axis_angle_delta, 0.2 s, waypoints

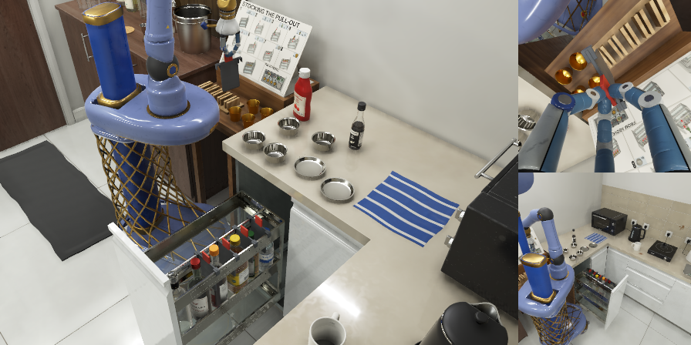R 143 320 670, -2 1 -100, 3 100 1, 2, tips 0 -6 146, 11 7 147, -6 3 146. Base. Camera 980 -1163 1480, -33 69 -65, 90 43 1

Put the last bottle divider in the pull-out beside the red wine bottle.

position: 4.9 -2.2 0.9; rotation: -0.07 -0.19 -0.98 3.6; gripper: 0.0; thumb: 0.0 1.1 -0.7; index: -1.7 -1.1 -1.0; middle: 1.5 -0.8 -1.1
base: 0.0 0.0 0.0
